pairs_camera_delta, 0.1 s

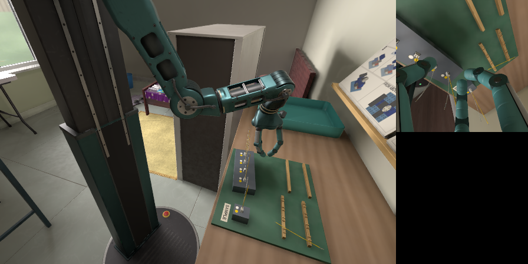R 240 70 650, 7 96 28, 7 28 -96, 37, tips 0 -54 153, 12 7 153, -11 6 153. Base. Camera 572, 2 -83 -55

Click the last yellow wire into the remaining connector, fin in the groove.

position x=+20 y=+25 z=-15 rotation rx=-4.9 ry=-15.1 rz=-9.9 thumb thumb_x=+0 thumb_y=+1 thumb_z=+0 index index_x=+0 index_y=+0 index_z=+0 middle middle_x=+0 middle_y=+0 middle_z=+0 | base forward=+0 left=+0 turn_left=+0.0
